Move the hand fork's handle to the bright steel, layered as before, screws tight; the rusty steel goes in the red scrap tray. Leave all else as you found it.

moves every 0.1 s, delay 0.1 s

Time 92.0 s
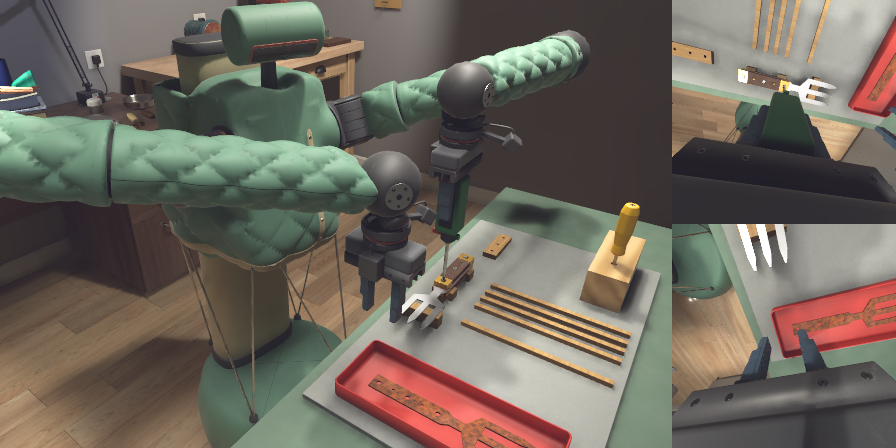C529 R517625404500600500580500440039e395549384 L551606450500600500440500420042e628557550

hold
hold
hold
hold
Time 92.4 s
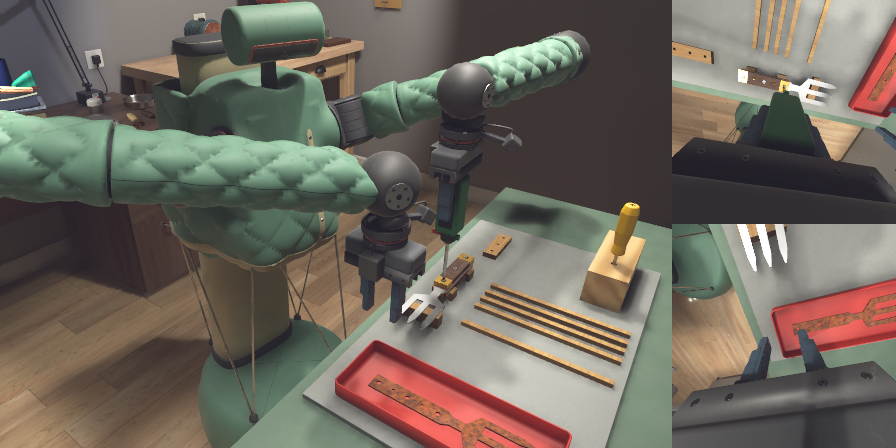C529 R517625404500600500580500440039e395549384 L551606450500600500440500420042e628557550

hold
hold
hold
hold
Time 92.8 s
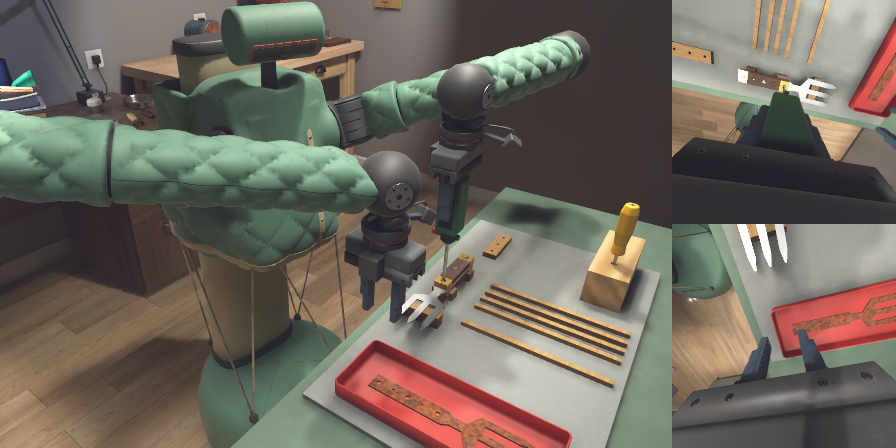C529 R517625404500600500580500440039e395549384 L551607450500600500441500420042e628557550

hold
hold
hold
hold
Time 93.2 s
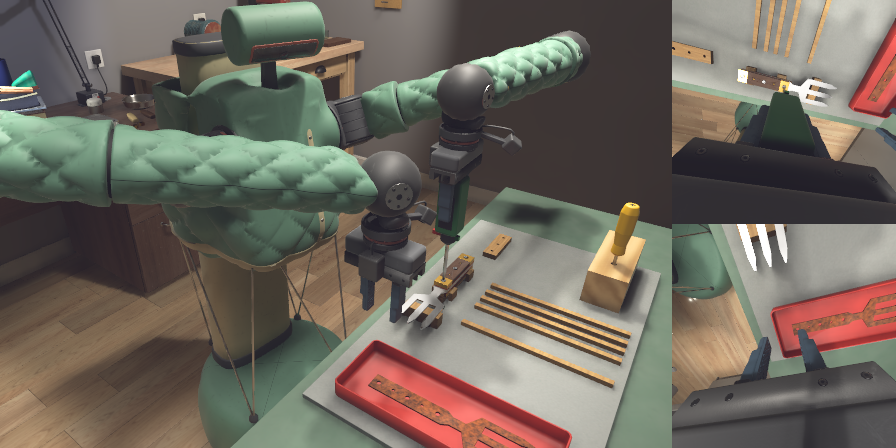C529 R517625404500600500580500440039e395549384 L551607450500600500441500419042e628557550

hold
hold
hold
hold
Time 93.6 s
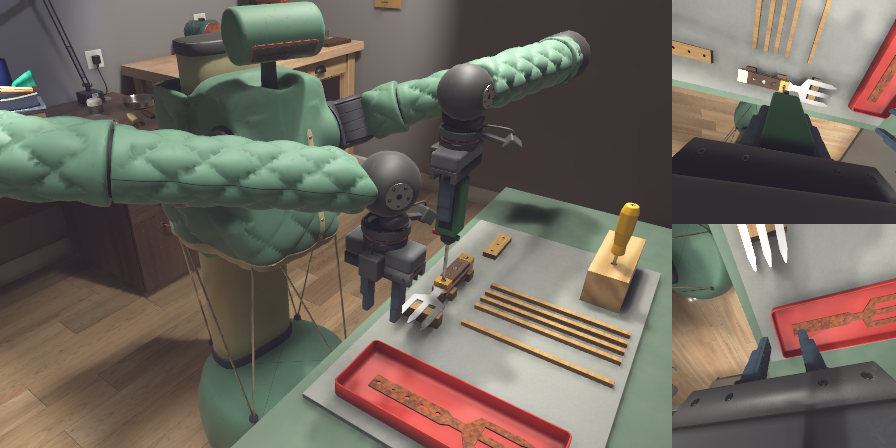C529 R517625404500600500580500440039e395549384 L551607450500600500442500419042e628557550

hold
hold
hold
hold
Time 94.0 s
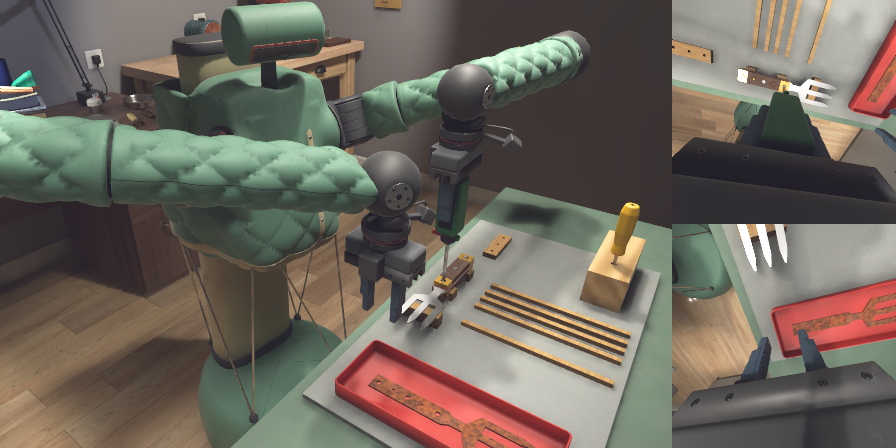C529 R517625404500600500580500440039e395549384 L551607450500600500441500419042e628557550

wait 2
L500501502499496500500
L500499502499491500500
L500497502500492500500
L500495501
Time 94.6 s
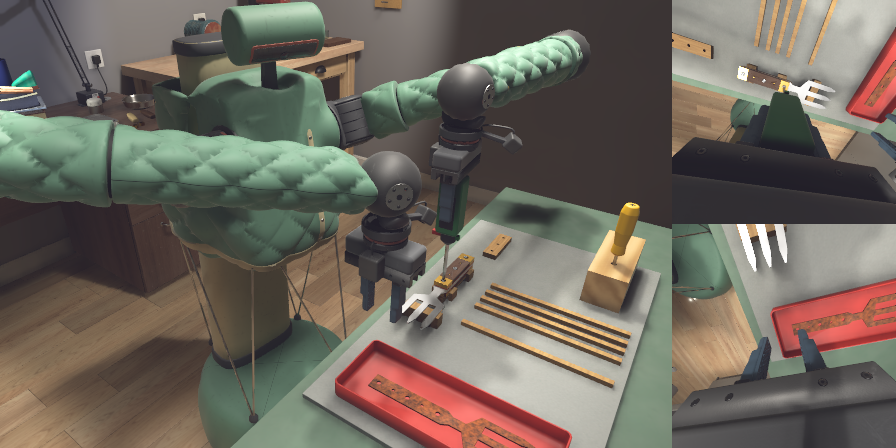C529 R517625404500600500580500440039e394549384 L551607450500600500448500414042e628556550

L500492501
L500488502
L501481503
L503476503
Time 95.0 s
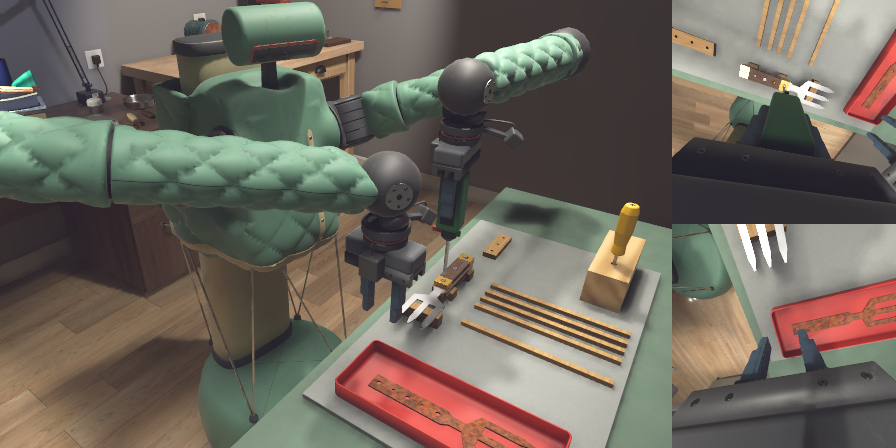C529 R517625404500600500580500440039e394549384 L551603450500600500449500414042e627555551

L513480506e502497510
L525488511500501500500e507504518
L539493516e512510529
L547496519500502500500e514515533
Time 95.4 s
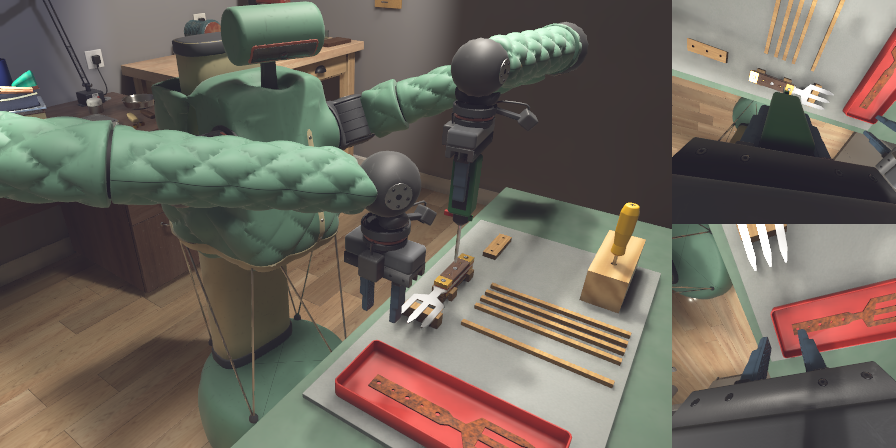C529 R517625404500600500580500440039e395549384 L558598453500600500448500414042e628553556

L552497521500502500500e514517536
L553497521500502500500e513518536
L551496520500502500500e511517533
L552496520500502499500e509516532
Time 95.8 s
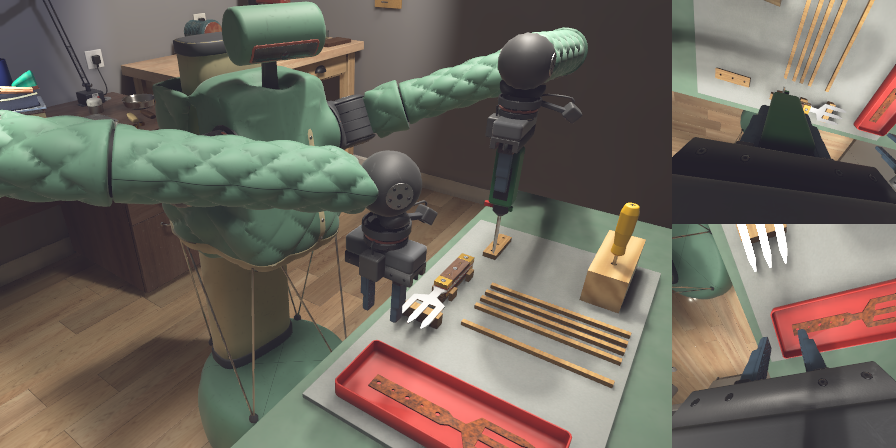C529 R517625404500600500580500440039e394549384 L579597461499600500446500416042e633559571

L551497520500502499500e508516531
L552497521500502500500e506515530
L553497521500502500500
L551497520500502499500
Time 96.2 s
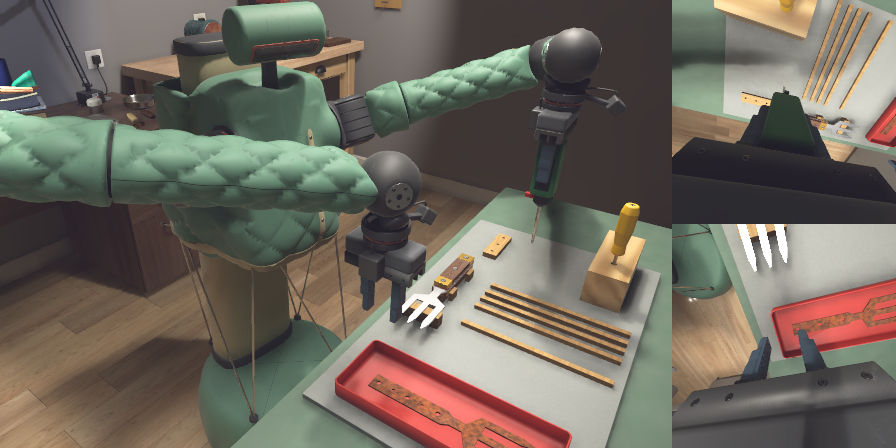C529 R517625404500600500580500440039e394549384 L604596470499600500443500418042e637566589

L552496518500502499500
L553496514500502500500e502510517
L554496507
L553497499500501499500
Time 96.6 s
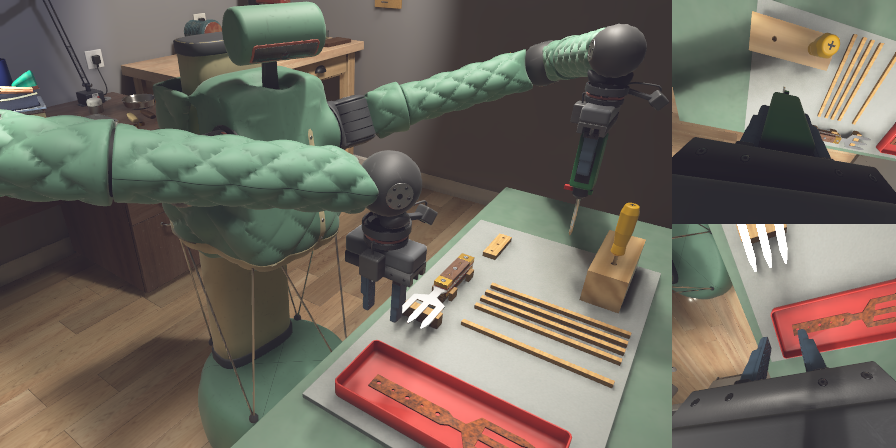C529 R517625405500600500580500440039e394549384 L626596476499600500441499419042e638570598

L548497491
L539498486
L527497487
L517497491e501500484
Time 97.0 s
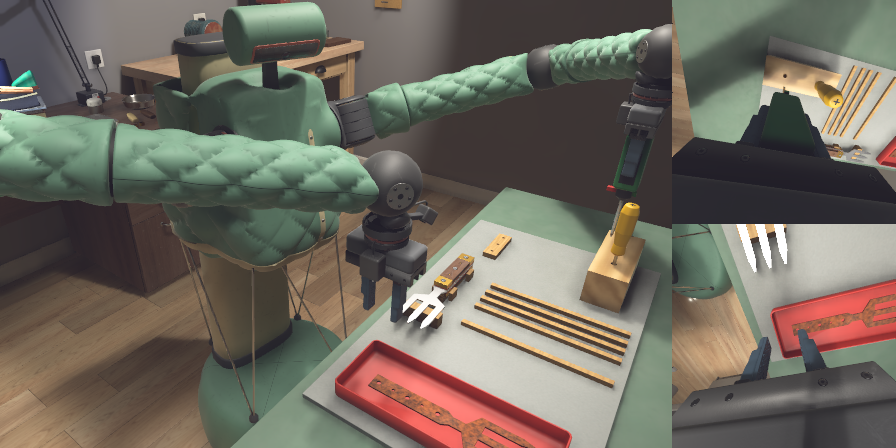C529 R518625405500600500580500440039e394549384 L642596472500600500440500420042e638572596

L508497495e500498489
L503497497
hold
hold
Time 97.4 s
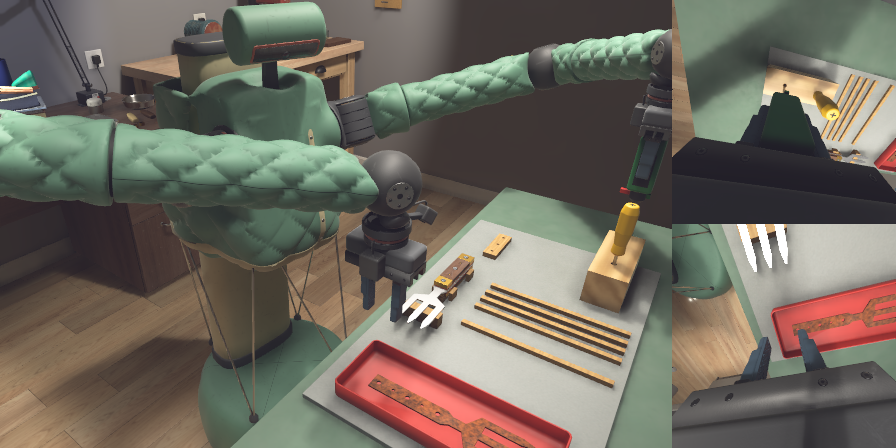C529 R517625405500600500580500440039e394549384 L646596470500600500441500420042e638571593

hold
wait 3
L498497500
hold
L498497500
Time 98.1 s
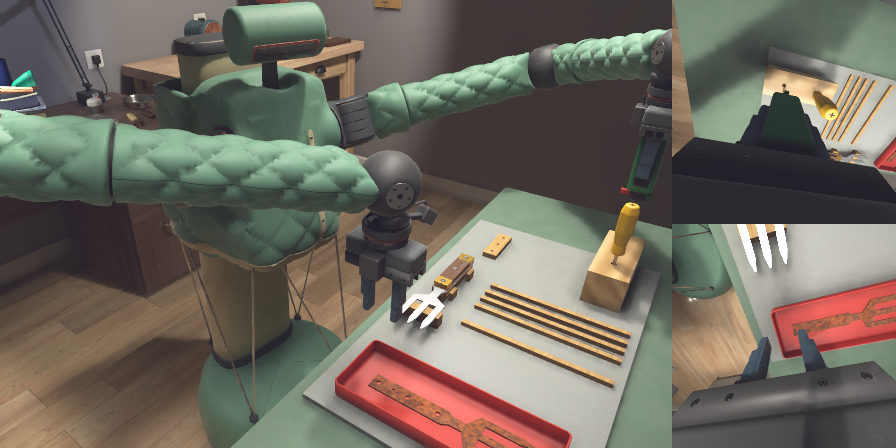C529 R517625405500600500580500440039e394549384 L645596470500600500440500420042e638571593

hold
hold
L499503501
L499508501
L499511501
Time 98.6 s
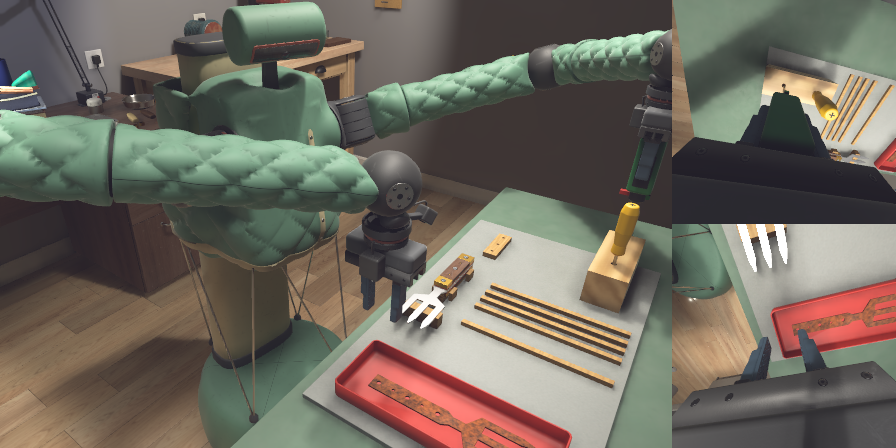C529 R517625405500600500580500440039e394549384 L645598470500600500440500420042e638572593

L499509501
hold
L499499500
hold
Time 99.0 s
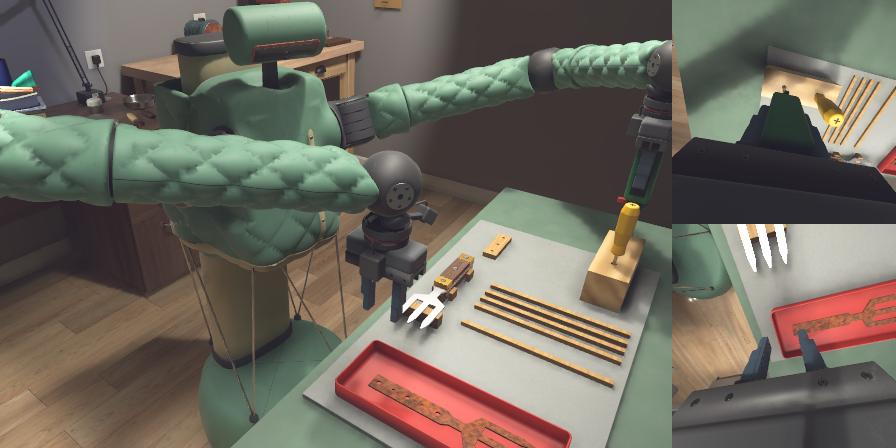C529 R517625405500600500580500440039e394549384 L645601470500600500440500420042e639573593

hold
L499509501
L499521501
L499528501e503512498
L500527501e503512497
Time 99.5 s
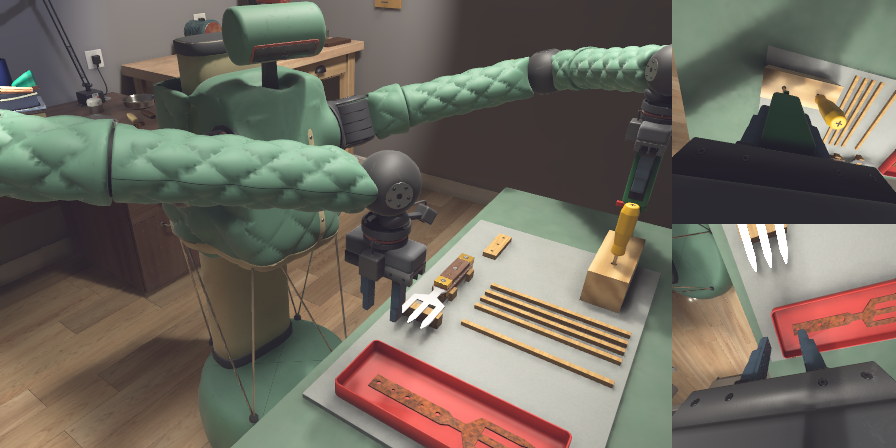C529 R517625405500600500580500440039e394549384 L645607470501600500440500420042e639577594

L499519501e502509497
L498513501500500500528e502508495
Le501503495
hold
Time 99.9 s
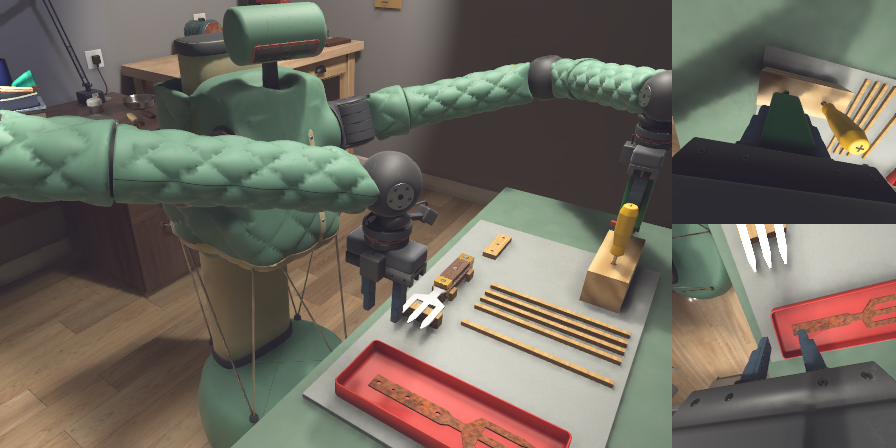C529 R518625405500600500580500440039e394549384 L645615470500600500441500420048e640579595

L499499501
hold
L500499500
hold
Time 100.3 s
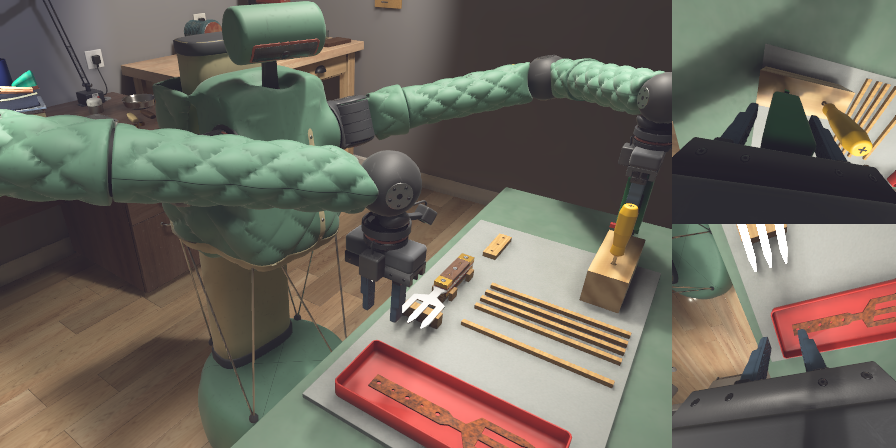C529 R517625405500600500580500440039e394549384 L645615470500600500441500420070e640579595

hold
hold
L489495508
L479491516
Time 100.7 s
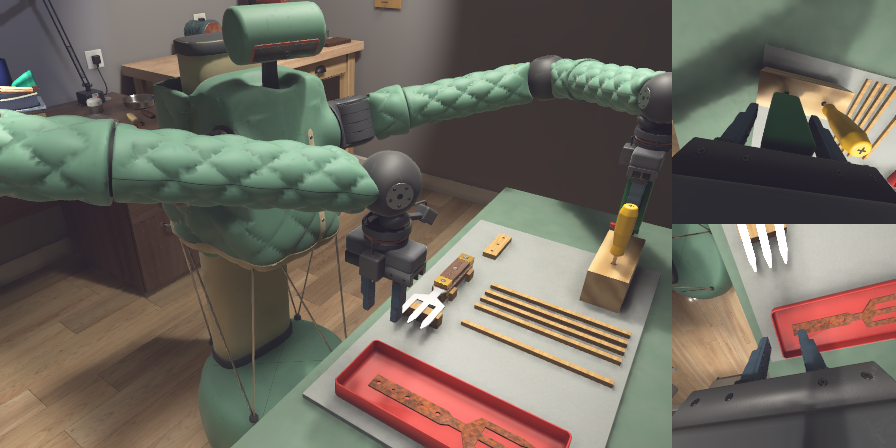C529 R518625405500600500580500440039e394549384 L644615471500600500441500420070e640579596

L469484524
L463479529e497495519
L463477527e497494517
L468478524500500501500e497494513
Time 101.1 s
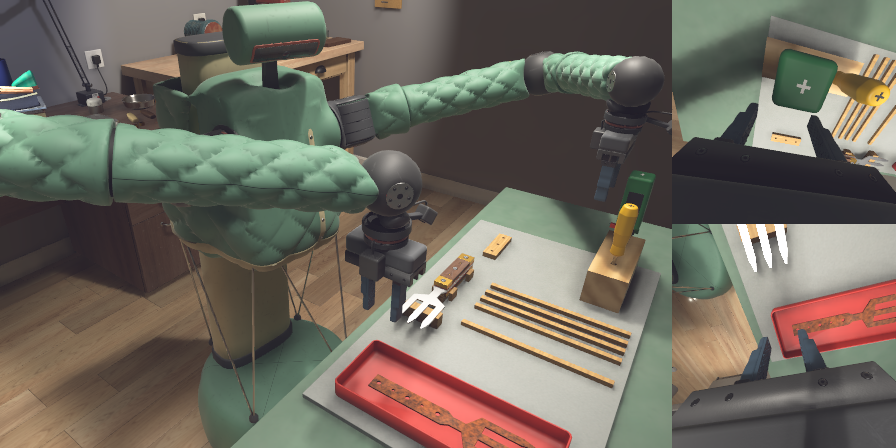C529 R517625405500600500580500440039e394549384 L632609480501600500440500420070e639578603

L476482517e498495508
L484487512
L491493506
hold
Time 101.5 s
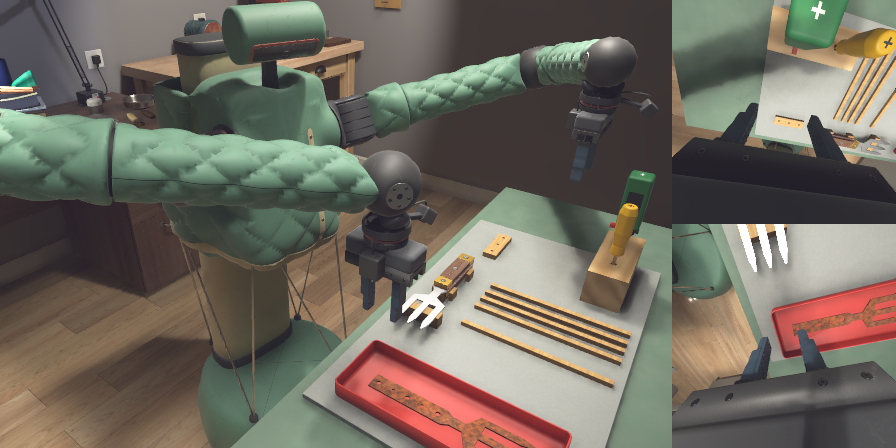C529 R517625405500600500580500440039e394549384 L623603486500600500440500420070e638575609

L499498501
hold
hold
hold
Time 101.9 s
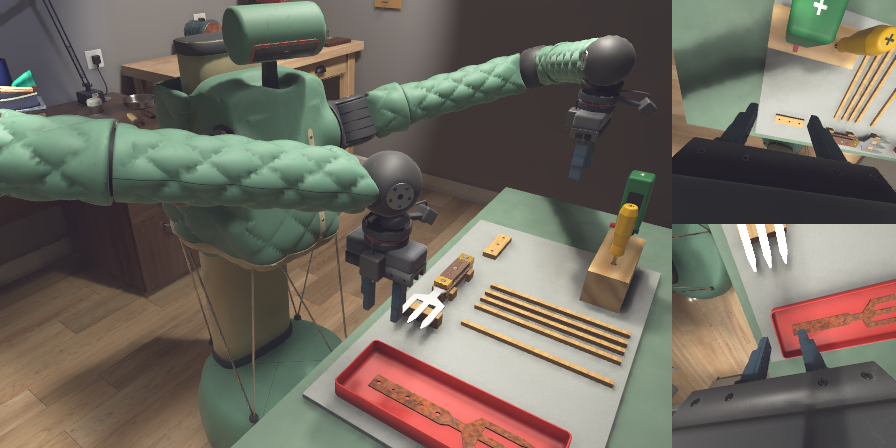C529 R518625405500600500580500440039e394549384 L623602487500600500440500420070e638575609

hold
hold
hold
hold
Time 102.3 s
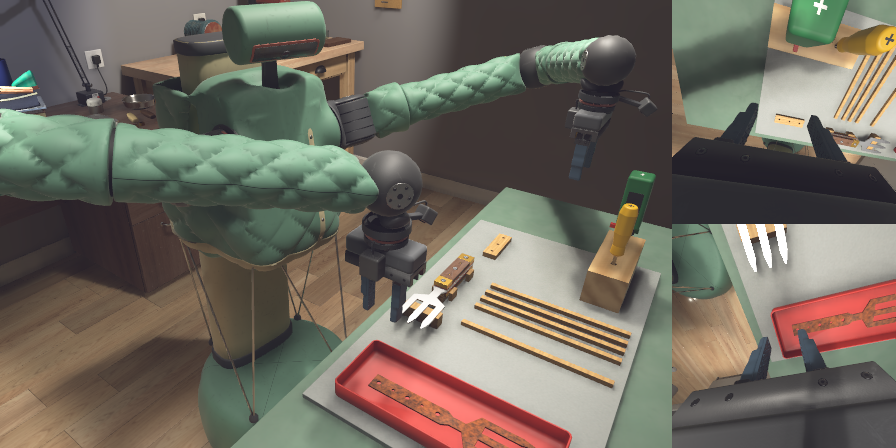C529 R517625405500600500580500440039e394549384 L623602487500600500440500420070e638575609

hold
hold
hold
hold
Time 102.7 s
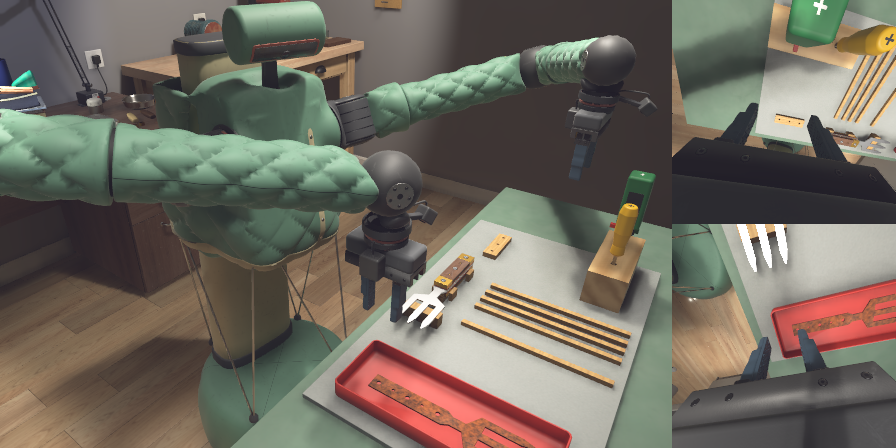C529 R517625405500600500580500440039e394549384 L623602487500600500440500420070e638575609

done
